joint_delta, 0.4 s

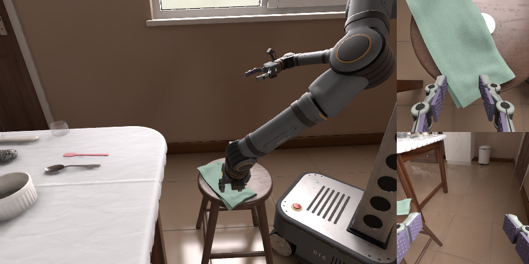R joints 7 10 70 89 -63 86, 548 -95 718, 46 85 -26, 87 -48 -5, 106. L joints -26 40 62 97 -42 79, 267 447 510, 35 -34 -87, -70 -71 -1, 46. Torso joints 644. Camera -100 970 1054, 62 -63 -46, -73 -68 -4

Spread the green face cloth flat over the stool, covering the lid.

L460493531551610622500
